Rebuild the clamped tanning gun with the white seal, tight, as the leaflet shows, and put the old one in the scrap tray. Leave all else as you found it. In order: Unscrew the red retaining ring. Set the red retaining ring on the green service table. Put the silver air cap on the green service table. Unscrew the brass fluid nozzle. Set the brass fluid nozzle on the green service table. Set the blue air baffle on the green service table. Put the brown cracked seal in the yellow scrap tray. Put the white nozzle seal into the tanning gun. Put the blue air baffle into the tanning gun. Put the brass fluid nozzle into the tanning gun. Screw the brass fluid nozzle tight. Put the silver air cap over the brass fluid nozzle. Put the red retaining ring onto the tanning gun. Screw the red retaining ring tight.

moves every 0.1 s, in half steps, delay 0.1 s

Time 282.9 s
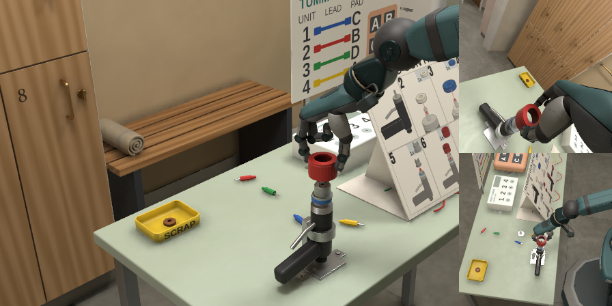C526 R530623493500600500419500558027t515517624i515574626m507544563e626549429

R500528500
R498530500
R500530500
R500530500
R500530500
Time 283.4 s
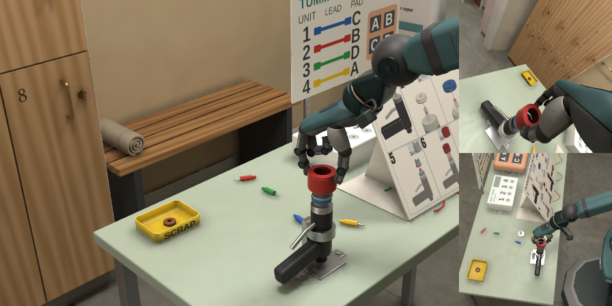C526 R530629493500600500419500558027t515517624i515574626m507544563e624549431

R500530500
R500526500
R502520500
R502516500
hold
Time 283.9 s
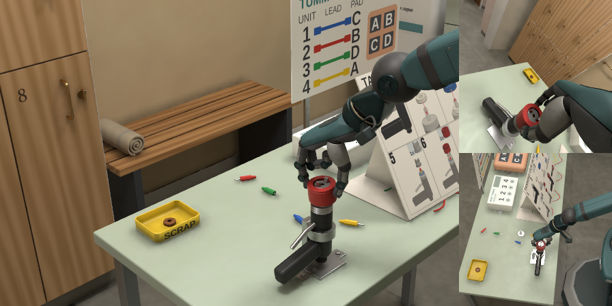C526 R530636493500600500419499558026t515517624i515574625m507544563e622549432

hold
R500502500
R500496500
R500496500t499511498m500501500
hold
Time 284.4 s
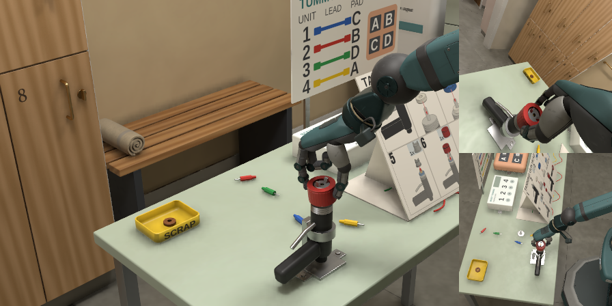C526 R530636493500600500419500558026t516517624i515574625m507544563e622549432

hold
hold
R502498500497508506500
R504498501493516509500
R504498501490520511500
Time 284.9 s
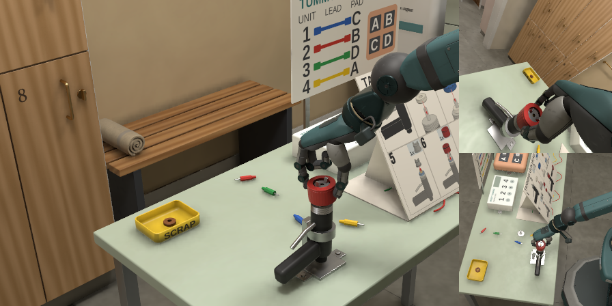C526 R530636493499600499420499560027t514517624i515574625m507545563e622549432

R502500502490520511500
R502502502495512507500
R502504500
R502506500
R500506500
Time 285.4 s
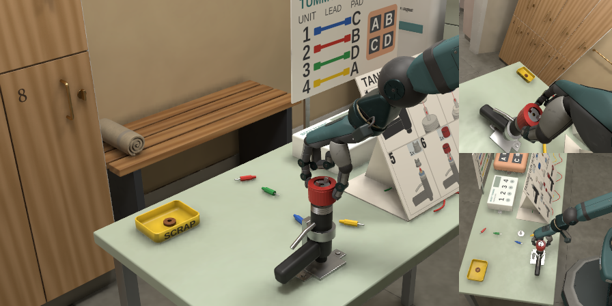C526 R530636493491599494428497569027t514517624i515574625m507545563e624549431

R500508500
R500508500
R500508500
R500508500
hold
